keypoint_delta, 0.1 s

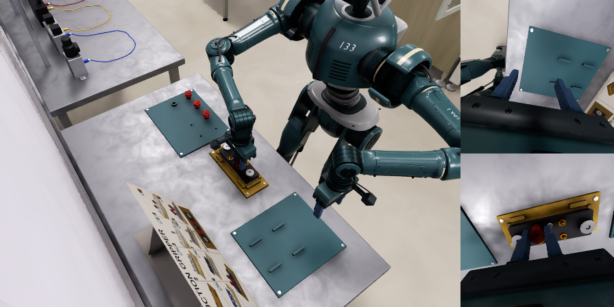R 32 956 721, 0 100 0, -56 -1 83, 26. L 273 868 502, 0 100 0, -82 0 -57, 69. Base. Camera 1035, 0 78 62, 100 0 0

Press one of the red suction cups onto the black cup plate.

R500506500494500509506500491 L500500500 B500500500
